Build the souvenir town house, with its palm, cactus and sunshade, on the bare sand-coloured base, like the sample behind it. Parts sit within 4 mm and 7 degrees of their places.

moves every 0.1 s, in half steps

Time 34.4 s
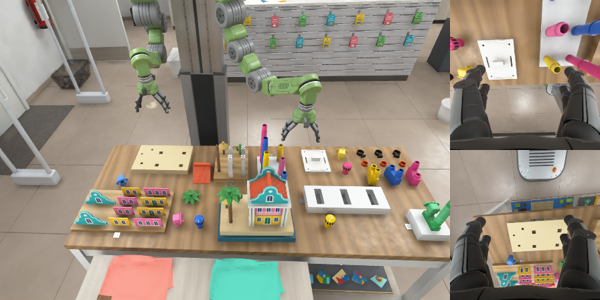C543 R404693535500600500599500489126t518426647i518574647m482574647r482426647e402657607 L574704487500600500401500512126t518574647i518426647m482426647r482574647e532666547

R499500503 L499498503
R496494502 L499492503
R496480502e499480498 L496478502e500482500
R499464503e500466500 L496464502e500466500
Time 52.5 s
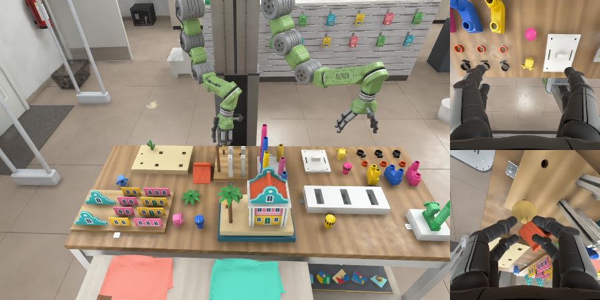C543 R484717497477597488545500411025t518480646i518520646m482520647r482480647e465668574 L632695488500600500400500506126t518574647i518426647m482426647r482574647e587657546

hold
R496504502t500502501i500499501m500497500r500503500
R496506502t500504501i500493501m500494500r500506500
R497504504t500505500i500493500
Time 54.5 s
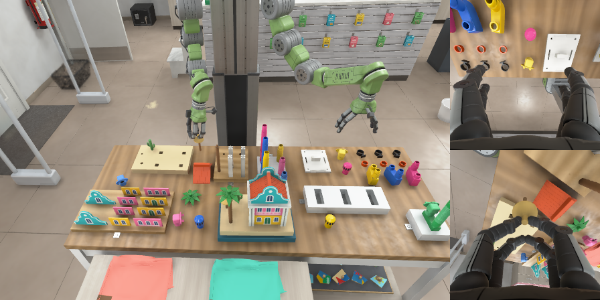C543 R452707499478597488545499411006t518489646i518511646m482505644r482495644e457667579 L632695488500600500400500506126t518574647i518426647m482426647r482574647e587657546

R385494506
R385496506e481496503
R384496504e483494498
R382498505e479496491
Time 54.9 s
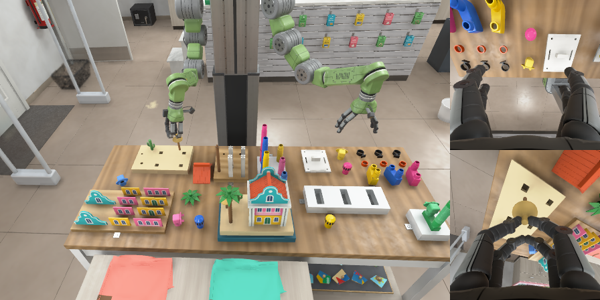C543 R431706499478597488545499411006t518489646i518511646m482505644r482495644e453667581 L632695488500600500400500506126t518574647i518426647m482426647r482574647e587657546

R383504507e477500487
R384508509500502500500e475500484
R384510509e472500481
R386510508e467498477
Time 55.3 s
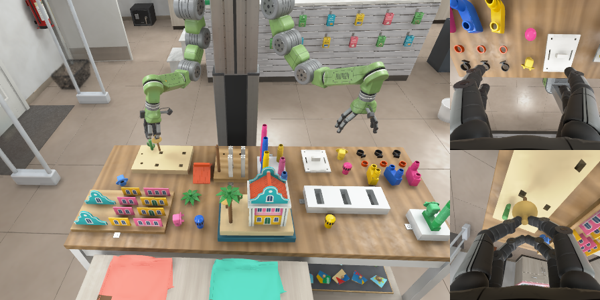C543 R402708501479597488544499410006t518489646i518511646m482505644r482495644e447666577 L632695488500600500400500506126t518574647i518426647m482426647r482574647e587657546

R390512508e464496476
R401512506e465494478
R432510505498500501500
R465510503
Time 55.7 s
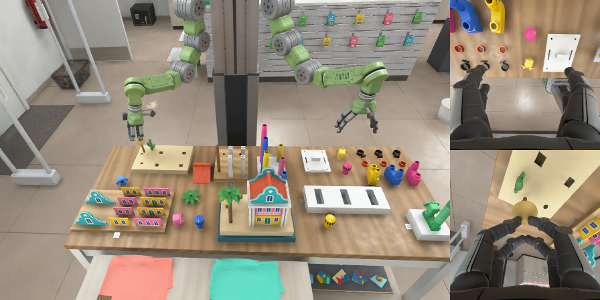C543 R385711502479597488544499410006t518489646i518511646m482505644r482495644e440665573 L632695488500600500400500506126t518574647i518426647m482426647r482574647e587657546

R488506502
hold
hold
hold
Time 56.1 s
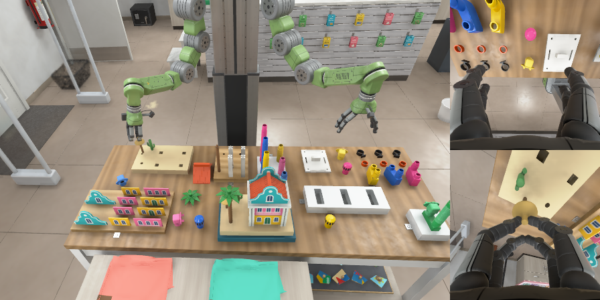C543 R384712502479597488544499410006t518489646i518511646m482505644r482495644e439666573 L632695488500600500400500506126t518574647i518426647m482426647r482574647e587657546

hold
hold
hold
R501500502
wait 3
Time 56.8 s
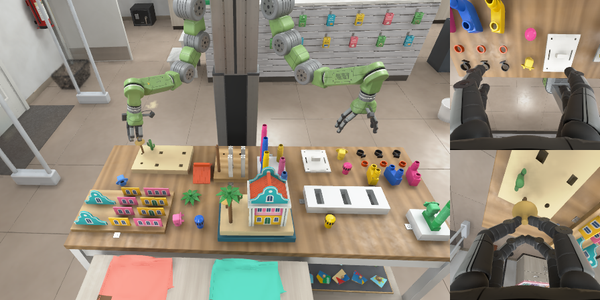C543 R384712502478597488544499410006t518489646i518511646m482505644r482495644e439666573 L632695488500600500400500506126t518574647i518426647m482426647r482574647e587657546

R498498501501500502500
R497500499
R495500498501500502500
R495500498
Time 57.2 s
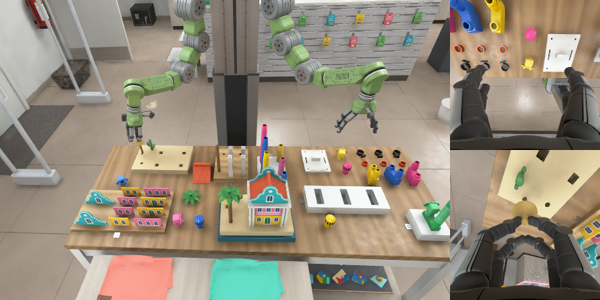C543 R383712501477597489544500410006t518489646i518511646m482505644r482495644e439665572 L632695488500600500400500506126t518574647i518426647m482426647r482574647e587657546

R495500498501500502500
R496500500503500501500
R496504502
R498508501
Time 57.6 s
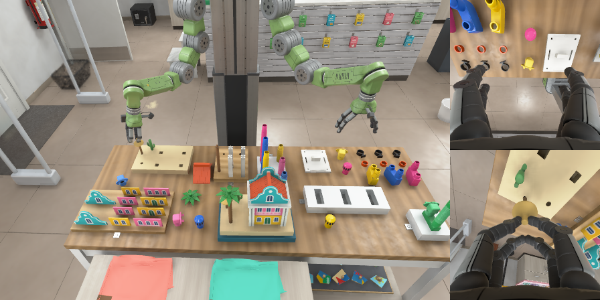C543 R383712501477597490544501410006t518489646i518511646m482505644r482495644e439665571 L632695488500600500400500506126t518574647i518426647m482426647r482574647e587657546

R499510503
R499506503
hold
hold
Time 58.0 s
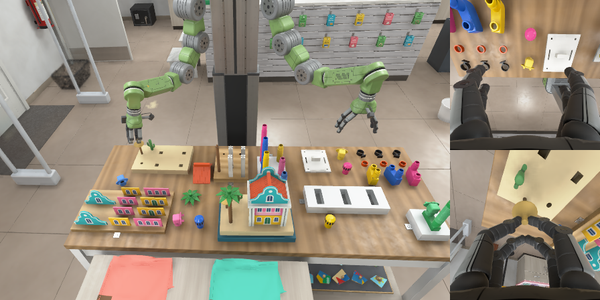C543 R382714501477597490544501410006t518489646i518511646m482505644r482495644e439666571 L632695488500600500400500506126t518574647i518426647m482426647r482574647e587657546

R500510500
R500518500
R499518503
R499514503
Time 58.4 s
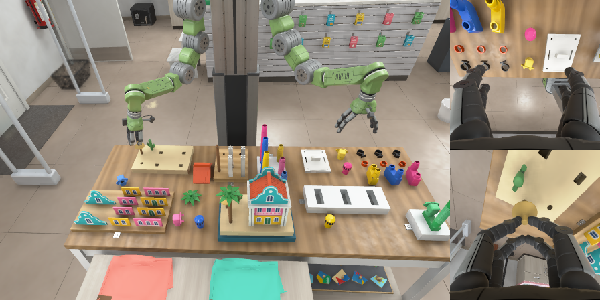C543 R383718501477597490544501410006t518489646i518511646m482505644r482495644e439666571 L632695488500600500400500506126t518574647i518426647m482426647r482574647e587657546

R499508503
R499502503
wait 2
Rt500508497i500488496m500491496r500509496
R498498501t501500500i500499500m500499500r500501500
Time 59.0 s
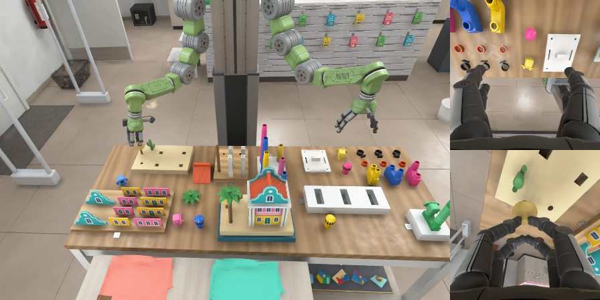C543 R383718501477597490544501410006t518489646i518511646m482505644r482495644e439667571 L632695488500600500400500506126t518574647i518426647m482426647r482574647e587657546

Rt500499500i500501500m500501500r500499500
R499498503t500498500i500501500m500501500r500499500
Rt500498499i500502499m500502499r500498499
R499498503t500498499i500502499m500502499r500498499
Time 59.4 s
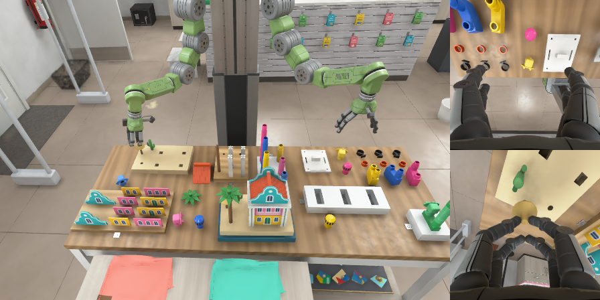C543 R383718501477597490544501410011t519487647i518513646m482507645r482493645e439667571 L632695488500600500400500506126t518574647i518426647m482426647r482574647e587657546

Rt500493500i500508500m500510501r500490501
Ri500507501m500511502r500489502
Ri500505501m500510502r500490502
R498498501
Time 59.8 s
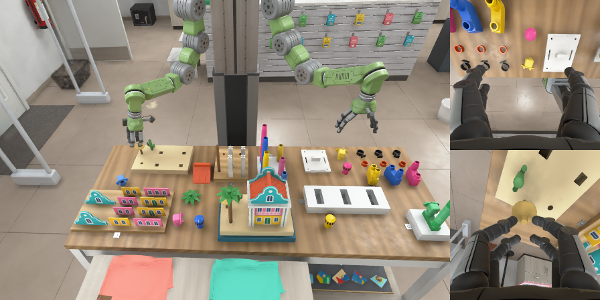C543 R383718501477597490544501410024t519480646i518520646m482517646r482483646e439667571 L632695488500600500400500506126t518574647i518426647m482426647r482574647e587657546

R498490501t500499500i500502500m500504501r500496501
R499480503
R501470502i500501500
R504462500
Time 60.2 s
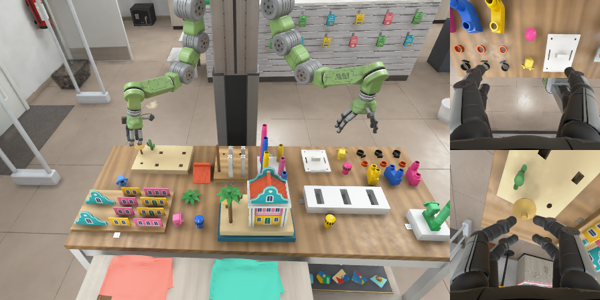C543 R383714501477597490544501410027t519479646i518521647m482521647r482479647e439666571 L632695488500600500400500506126t518574647i518426647m482426647r482574647e587657546

R537458489r500499500
R575458475501500497500
R598464467503500494500
R608468464503500494500
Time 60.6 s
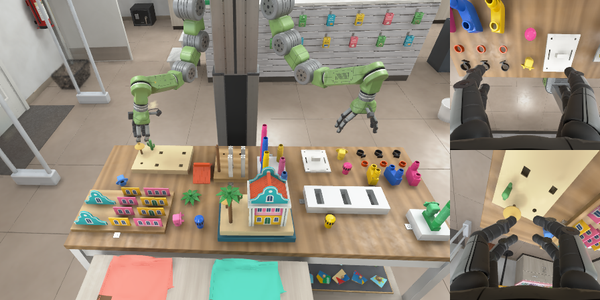C543 R394706497478597490544501410027t519479646i518521647m482521647r482479647e442663569 L632695488500600500400500506126t518574647i518426647m482426647r482574647e587657546

R608472464502500492500
R605472463504500491500
R605472463505500488500
R604472461504500486500
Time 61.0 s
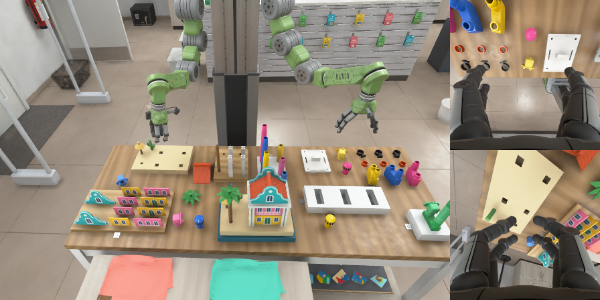C543 R421699487484599494544501410027t519479646i518521647m482521647r482478647e447660564 L632695488500600500400500506126t518574647i518426647m482426647r482574647e587657546

R601474463507498480500
R602476465511498474500
R605480467507500480500
R608486468501500490500
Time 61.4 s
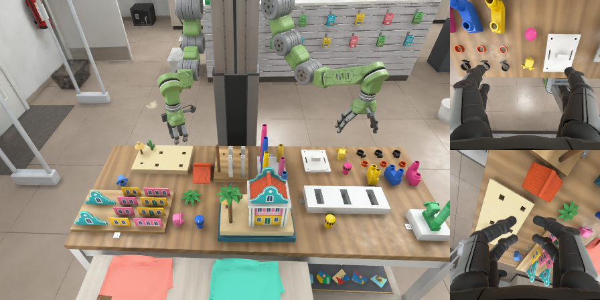C543 R444694479498600500545501411027t519479646i518521647m482521647r482478647e451654553 L632695488500600500400500506126t518574647i518426647m482426647r482574647e587657546

R610488467500500496500e537484464
R609488470e541478462
R604488470
R597492472
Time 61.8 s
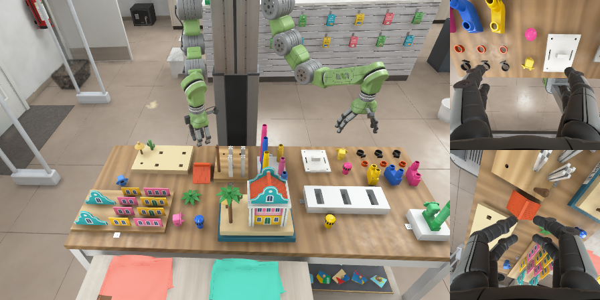C543 R469692472499600500545501410027t519479646i518521647m482521647r482478647e460650546 L632695488500600500400500506126t518574647i518426647m482426647r482574647e587657546

R567498481
R534504491
R511502499
hold
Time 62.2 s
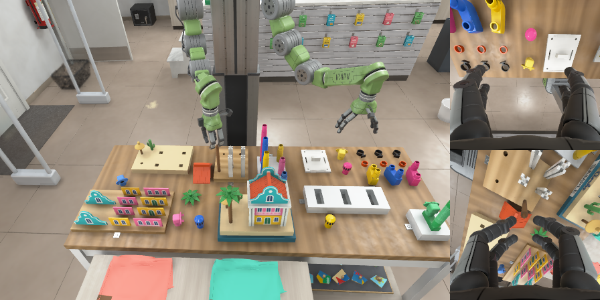C543 R479692469499600500545500410027t519479646i518521647m482521647r482478647e465649542 L632695488500600500400500506126t518574647i518426647m482426647r482574647e587657546

hold
hold
hold
hold
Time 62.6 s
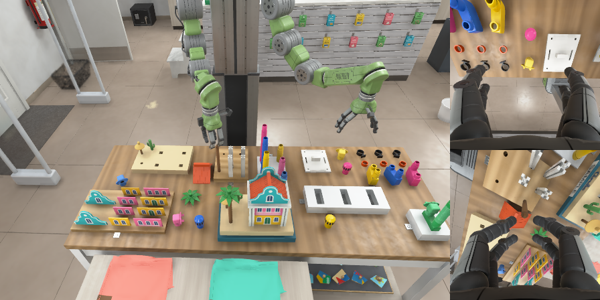C543 R479692469500600500545500411027t519479646i518521647m482521647r482478647e465649543 L632695488500600500400500506126t518574647i518426647m482426647r482574647e587657546

R498522501
R496548502
R497562504501498497500
R499564503
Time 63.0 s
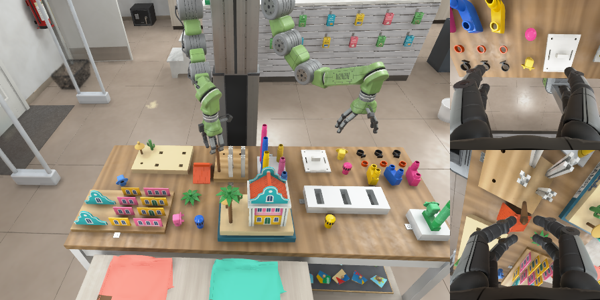C543 R479699469500600500545500411027t519479646i518521647m482521647r482478647e464653543 L632695488500600500400500506126t518574647i518426647m482426647r482574647e587657546

R499564503
R499558503
R497534504
R497510504
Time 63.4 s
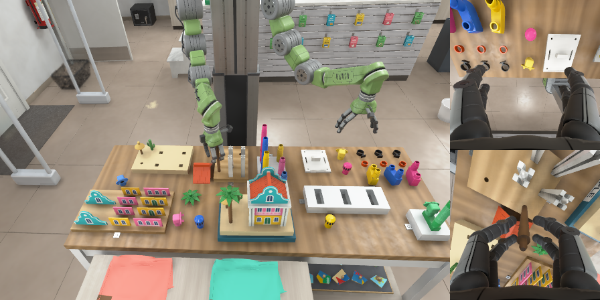C543 R479713469501600501545500411027t519479646i518521647m482521647r482478647e464658544 L632695488500600500400500506126t518574647i518426647m482426647r482574647e587657546

hold
hold
hold
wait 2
R497496504
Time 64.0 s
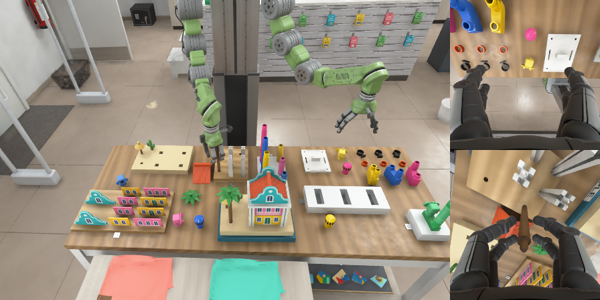C543 R479713469501600500545500411027t519479646i518521647m482521647r482478647e464658545 L632695488500600500400500506126t518574647i518426647m482426647r482574647e587657546

hold
hold
hold
R498502501t500505500i500495500m500495500r500505500
R498504501
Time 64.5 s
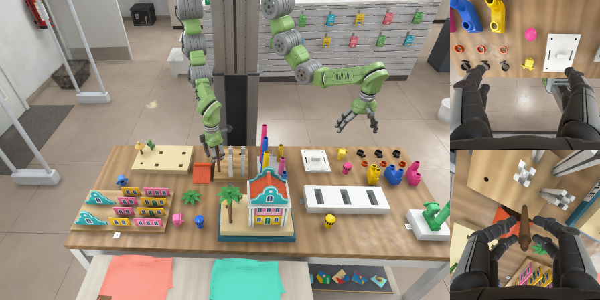C543 R479713469501600500545500411026t519479646i518521647m482521647r482478647e464658545 L632695488500600500400500506126t518574647i518426647m482426647r482574647e587657546

Rt500505500i500495500m500495500r500505500
Rt500505500i500495500m500495500r500505500
Rt500504500i500495500m500495500r500505500
Rt500502499i500497499m500496499r500504499
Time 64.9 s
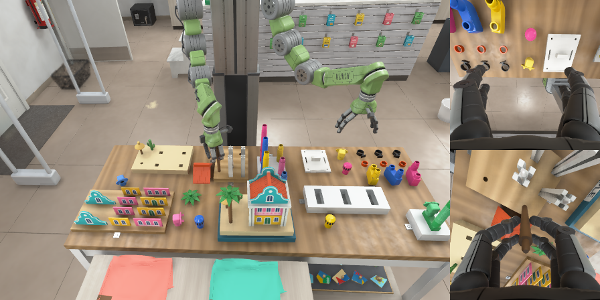C543 R479714469501600500545500411013t519486647i518515647m482514647r482485647e464658545 L632695488500600500400500506126t518574647i518426647m482426647r482574647e587657546

Rt500507497i500489495m500488495r500511495
Rt500513494i500481491m500482491r500518491
R497498504t500512495i500484493m500486493r500514493
R497488504r500510496
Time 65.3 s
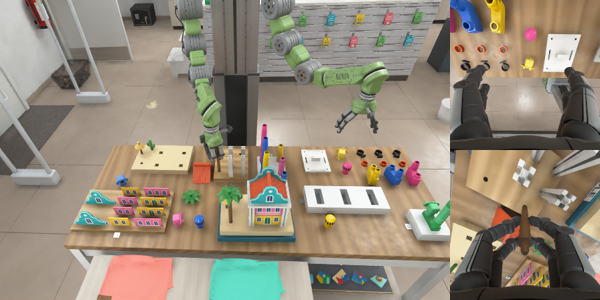C543 R479714469501600500545500411009t519488646i518512645m482505643r482494643e464658545 L632695488500600500400500506126t518574647i518426647m482426647r482574647e587657546

R499476503i500484494m500490496
R498462501
R491448505
R458424511
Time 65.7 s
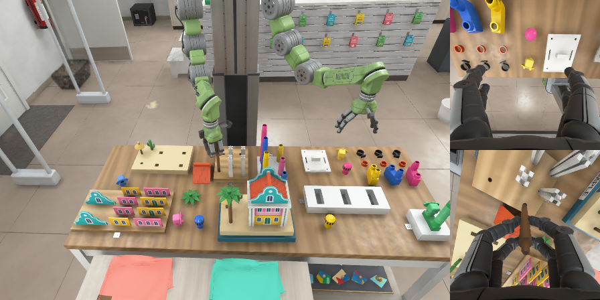C543 R479707469501600500545500411008t519488646i518512646m482505643r482494643e464656544 L632695488500600500400500506126t518574647i518426647m482426647r482574647e587657546

R423410522t500512495i500483492m500489495r500511495
R395432525t500514494i500481491m500487493r500513493
R379468525t500515493i500478489m500485492r500516492
R373496522
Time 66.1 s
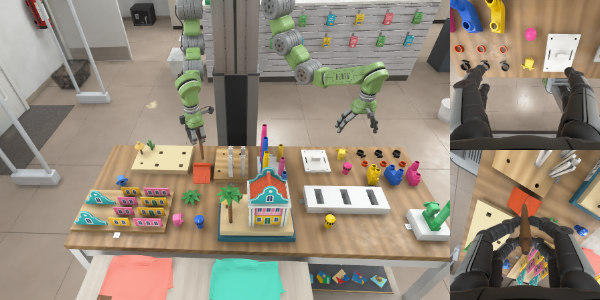C543 R458692474501600499545499411008t519488646i518512646m482505643r482494643e455652548 L632695488500600500400500506126t518574647i518426647m482426647r482574647e587657546

R372514520t500516493i500477489m500484492r500516492e452500513
R375522521r500516492e454504512
R377524522e455506509
R377524522e455506504
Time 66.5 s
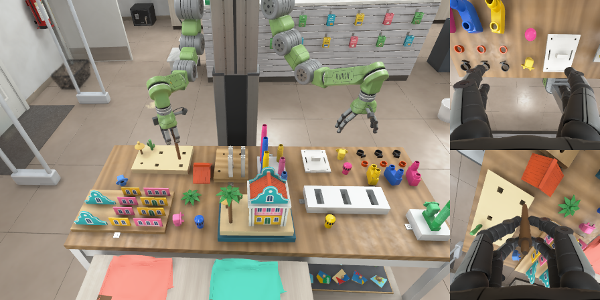C543 R434695477501600500545499411008t519489646i518512646m482505644r482494643e445653551 L632695488500600500400500506126t518574647i518426647m482426647r482574647e587657546

R376522523e453502501
R376524523e453498501
R377524522
R382526521
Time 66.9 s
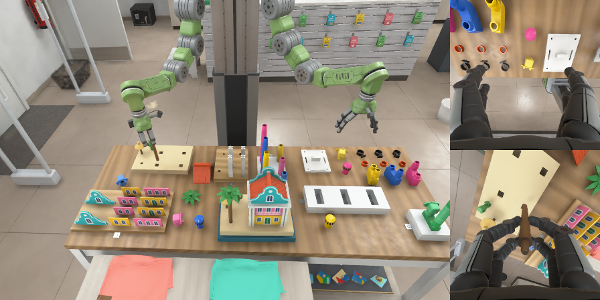C543 R404702482502600500545500411008t519489646i518512646m482505644r482494643e434653551 L632695488500600500400500506126t518574647i518426647m482426647r482574647e587657546

R391524518
R425520514
R461514508
R487506505
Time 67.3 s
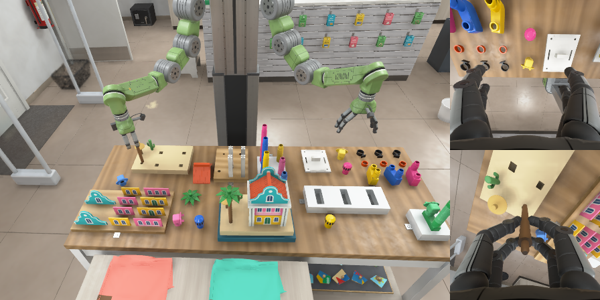C543 R386706485501600500545500411008t519489646i518512646m482505644r482494643e426652550 L632695488500600500400500506126t518574647i518426647m482426647r482574647e587657546

R499500503
R501498502498500501500
hold
hold
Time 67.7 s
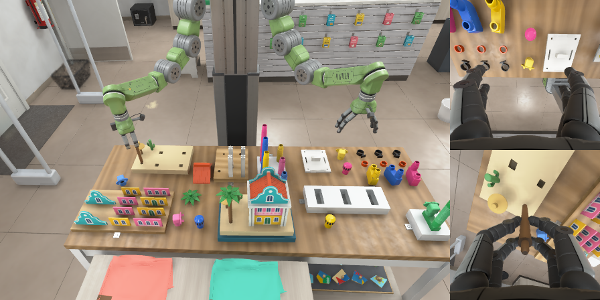C543 R386707485501600500545499411008t519489646i518512646m482505644r482494643e426652550 L632695488500600500400500506126t518574647i518426647m482426647r482574647e587657546

R498502501
R496504500501500502500
R496506500
R498508501
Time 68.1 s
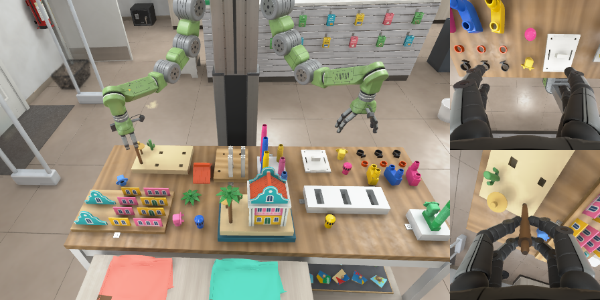C543 R385708484500600500545500411008t519489646i518512646m482505644r482494643e426652550 L632695488500600500400500506126t518574647i518426647m482426647r482574647e587657546

R501508502
R501506502
hold
R499500503
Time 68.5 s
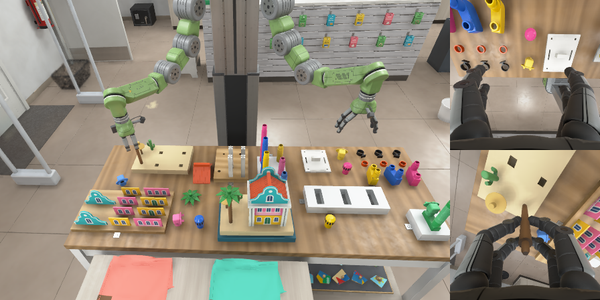C543 R385709484500600500545500411008t519489646i518512646m482505644r482494643e426653550 L632695488500600500400500506126t518574647i518426647m482426647r482574647e587657546

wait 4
R501498502
R502498504
hold
hold
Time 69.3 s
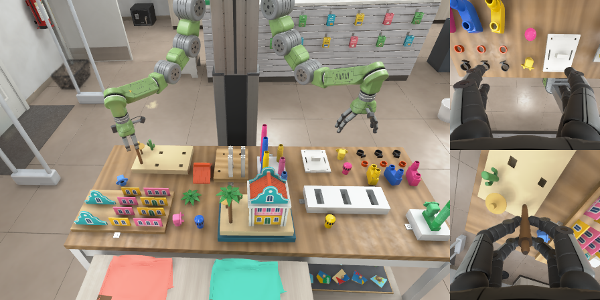C543 R386709485500600500545500411008t519489646i518512646m482505644r482494643e426653550 L632695488500600500400500506126t518574647i518426647m482426647r482574647e587657546

hold
R501508502
R501518502
R498518501
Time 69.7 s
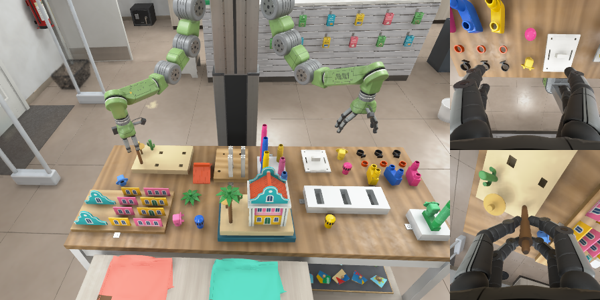C543 R386712485500600500545500411008t519489646i518512646m482505644r482494643e426654550 L632695488500600500400500506126t518574647i518426647m482426647r482574647e587657546

R498514501
R499508503
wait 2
Rt500508496i500488495m500492496r500508496
R499500503t500499500i500499500m500499500r500501500
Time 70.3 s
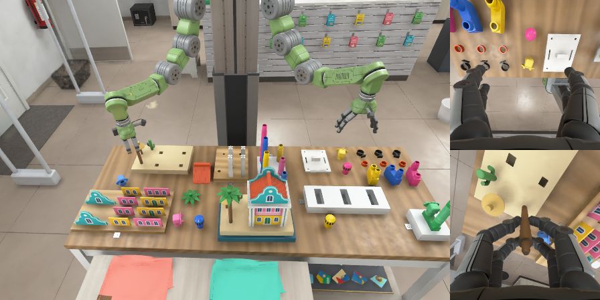C543 R386713484500600500545500411008t519488646i518512646m482505644r482494644e426654550 L632695488500600500400500506126t518574647i518426647m482426647r482574647e587657546

R499498503i500501500m500501500r500499500
Rt500499500i500502500m500501500r500499500
R501498502t500499500i500502500m500502500r500498500
Rt500498500i500502500m500502500r500498500
Rt500492500i500507500m500511501r500491501
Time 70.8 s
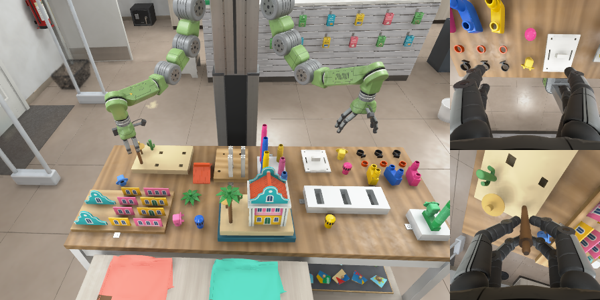C543 R386713484500600500545500411013t519486646i518515646m482507644r482492644e426654550 L632695488500600500400500506126t518574647i518426647m482426647r482574647e587657546

R499498503t500493500i500506500m500512502r500489502
Rm500511502r500490502
Rr500493501
Rm500503501r500496501
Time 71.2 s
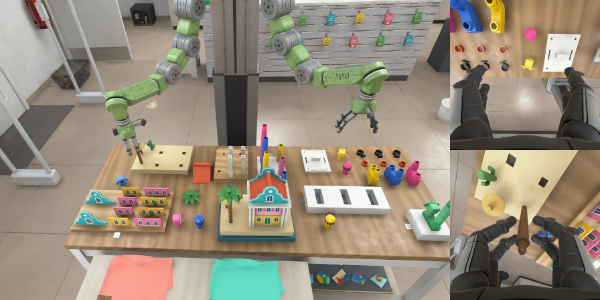C543 R386713484500600500545500411026t519479646i518521646m482519646r482481646e426654550 L632695488500600500400500506126t518574647i518426647m482426647r482574647e587657546

Rm500502500
hold
R499494503t500499500i500501500m500502500
R499488503
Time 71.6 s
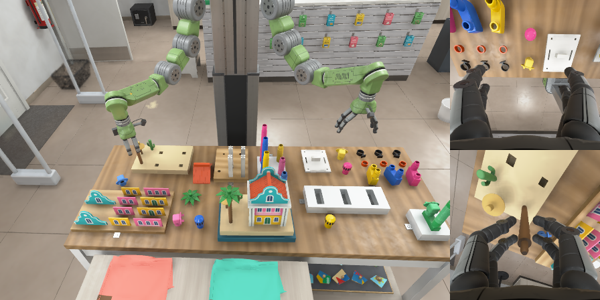C543 R386713484500600500545500411027t519479646i518521646m482521646r482479647e426654550 L632695488500600500400500506126t518574647i518426647m482426647r482574647e587657546

R499478503
R499464503
R499450503
R499438503
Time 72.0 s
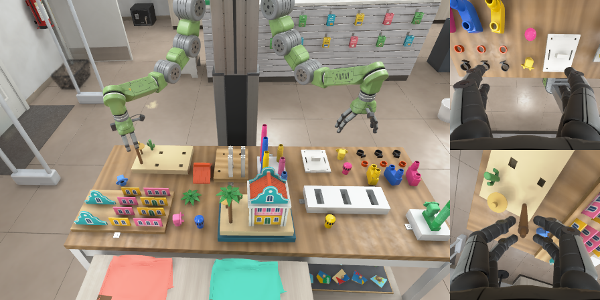C543 R386707485500600500545500411028t519478646i518522646m482522646r482479647e426652550 L632695488500600500400500506126t518574647i518426647m482426647r482574647e587657546

R501432502
R501428502
R522442502500492500500
R566468496500476500500
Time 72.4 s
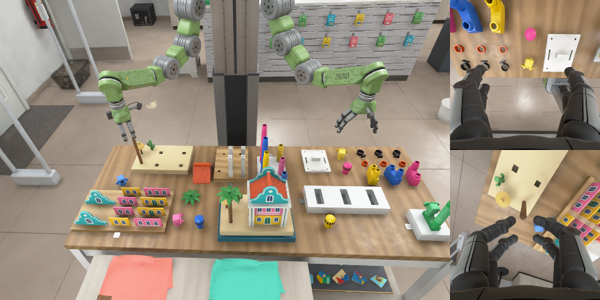C543 R388691484500600499547500412028t519478646i518522646m482522646r482479647e426646549 L632695488500600500400500506126t518574647i518426647m482426647r482574647e587657546

R604492491502462499500
R624502489502454499500
R627506490500454500500e556508510
R624508489499454498500e552506512
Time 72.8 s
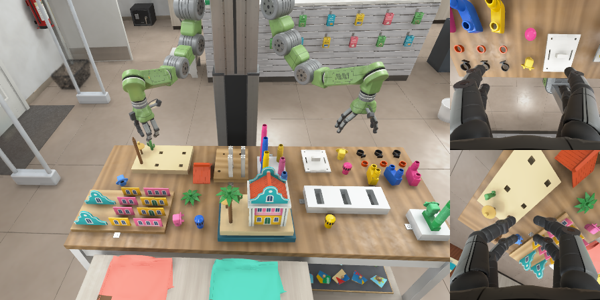C543 R409690482500600500570500428028t519478646i518522646m482522646r482479647e439648552 L632695488500600500400500506126t518574647i518426647m482426647r482574647e587657546

R622510490499454498500e549504507 Le499500498
R620512489500454500500
R620510489502458499500
R620506487499462498500
